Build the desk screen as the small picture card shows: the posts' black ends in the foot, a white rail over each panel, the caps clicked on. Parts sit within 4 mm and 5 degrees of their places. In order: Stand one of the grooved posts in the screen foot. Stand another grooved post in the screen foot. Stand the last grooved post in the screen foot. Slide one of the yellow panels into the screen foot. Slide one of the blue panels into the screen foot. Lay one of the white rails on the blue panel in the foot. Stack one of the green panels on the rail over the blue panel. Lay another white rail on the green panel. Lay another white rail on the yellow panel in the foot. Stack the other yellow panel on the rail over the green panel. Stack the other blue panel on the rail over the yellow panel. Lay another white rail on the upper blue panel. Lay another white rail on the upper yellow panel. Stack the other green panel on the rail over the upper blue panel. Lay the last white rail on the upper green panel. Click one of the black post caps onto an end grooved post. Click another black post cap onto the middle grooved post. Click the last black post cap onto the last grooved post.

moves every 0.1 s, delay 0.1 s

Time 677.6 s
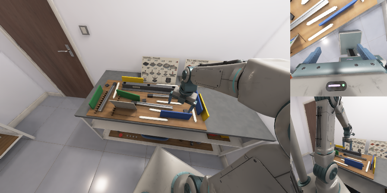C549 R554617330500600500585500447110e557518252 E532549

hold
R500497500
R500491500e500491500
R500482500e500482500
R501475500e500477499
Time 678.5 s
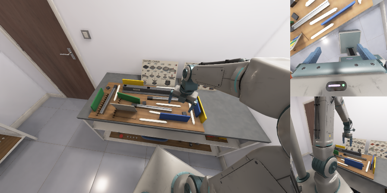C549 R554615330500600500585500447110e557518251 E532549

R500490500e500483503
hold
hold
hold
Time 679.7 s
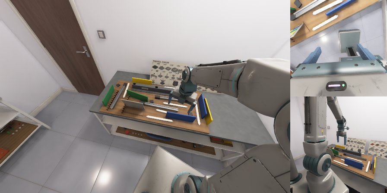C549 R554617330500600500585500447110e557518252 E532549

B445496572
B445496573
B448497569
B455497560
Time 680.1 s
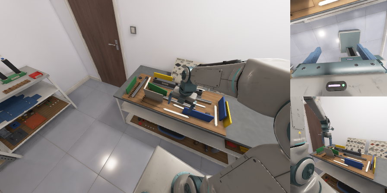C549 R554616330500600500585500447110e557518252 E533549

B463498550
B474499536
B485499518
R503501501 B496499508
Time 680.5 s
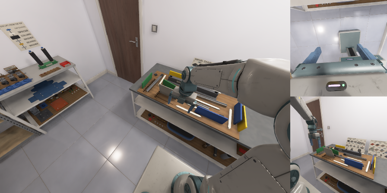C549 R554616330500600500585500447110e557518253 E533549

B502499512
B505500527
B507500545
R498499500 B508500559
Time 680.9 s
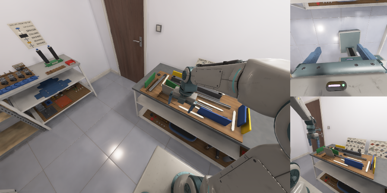C549 R554617330500600500585500447110e557518252 E532549

B509500567
B510500574
B511500579
B512500582
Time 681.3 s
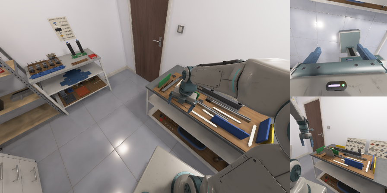C549 R554617330500600500585500447110e556518252 E532549

B512500581
B511500576
B510500569
B508500559
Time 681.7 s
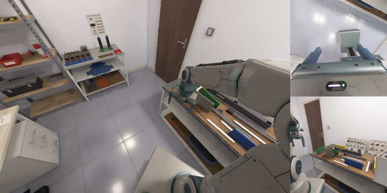C549 R554617330500600500585500447110e557518252 E532549

B507500547
B505500533
B503500517
R501500500 B504500505
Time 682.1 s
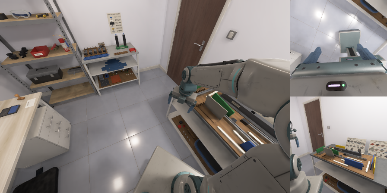C549 R554617330500600500585500447110e557518252 E532549

R501500499 B513500500
B526500503
B540500508
B551501513
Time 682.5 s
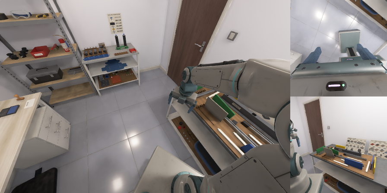C549 R554617330500600500585500447110e557518252 E532549

B559501516
B564501516
B566501515
B566501515
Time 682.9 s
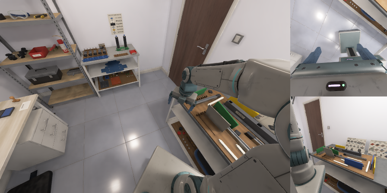C549 R554617330500600500585500447110e556518252 E532549

B562501514
B556501512
B546501510
B535501508
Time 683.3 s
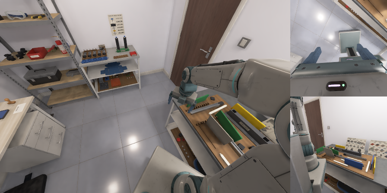C549 R554617330500600500585500447110e556518252 E532549

B521501504
B509501500
B504501491
B506501479
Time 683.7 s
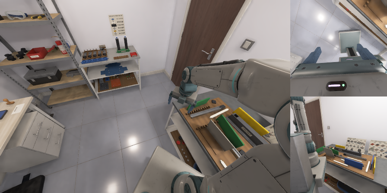C549 R554617330500600500585500447110e557518252 E532549

R502500501 B511500465
B516500452
B520500441
B523499433
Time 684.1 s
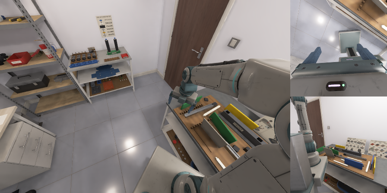C549 R555617330500600500585500447110e557518252 E532549

R501500500 B526499425
B527499420
B528498418
B528498415
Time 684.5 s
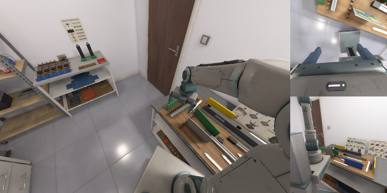C549 R555617330500600500585500447110e557518252 E532549

B528498417
R501500500 B527498423
B525499429
B522499438
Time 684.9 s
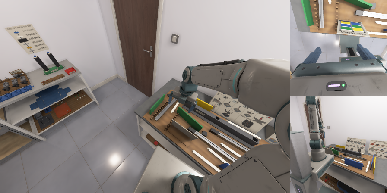C549 R555617330500600500585500447110e557518252 E532549

B518499447
R499500499 B514499459
B509500473
B505500488
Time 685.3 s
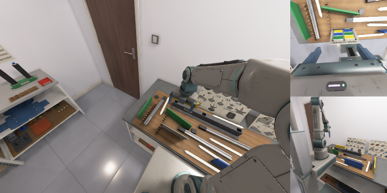C549 R555617330499600500585500447110e556518252 E532549

R498499500
hold
hold
hold
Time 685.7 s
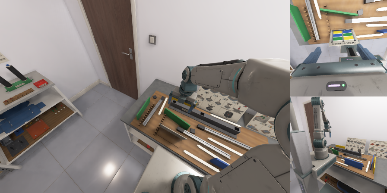C549 R554616330500600500585500447110e557518252 E532549

hold
hold
E488500
E462501
E428501
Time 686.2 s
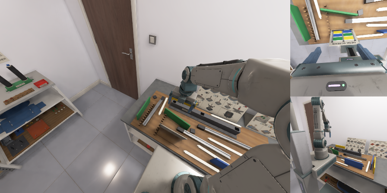C549 R552617331500600500586500448110e556518253 E531549

E396502
E376502
E374502
E391502
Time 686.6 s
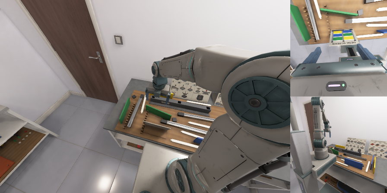C549 R506616341500600500599500487110e541518271 E508549

E424501
hold
hold
hold
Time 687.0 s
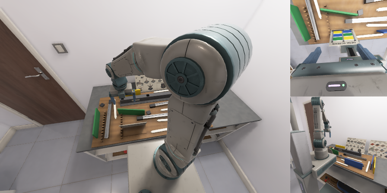C549 R470616335500600500598500519110e525518280 E489549

hold
hold
hold
R500499500500500500460
R498496501500500500460
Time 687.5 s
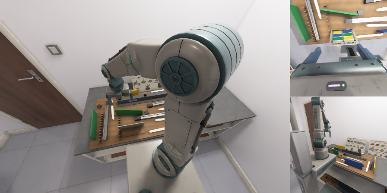C549 R469616335500600500598500520102e525518280 E489549

R495494502500500500460
R486495505500500500472
R477498509
R466506514
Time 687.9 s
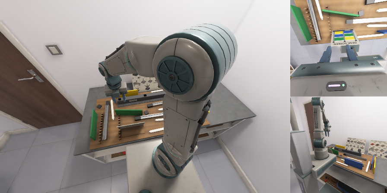C549 R464614337500600500598500520044e522519283 E489549

R458513517
R455521517
R456527517
R460533516
